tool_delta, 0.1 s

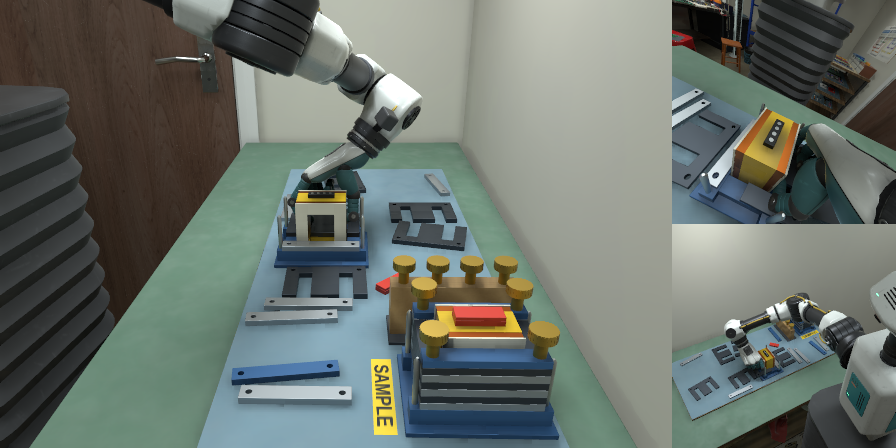R -23 360 788, -4 96 -27, -100 -4 3, 20, tips 17 24 107, 16 72 109, 6 45 63, -11 43 56, -22 42 51. Base. Camera 398, -1 41 91, 100 1 0

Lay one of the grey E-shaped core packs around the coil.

R500500500500500500504t500497500i500503500m500500500r500500500l500500500 B500500500
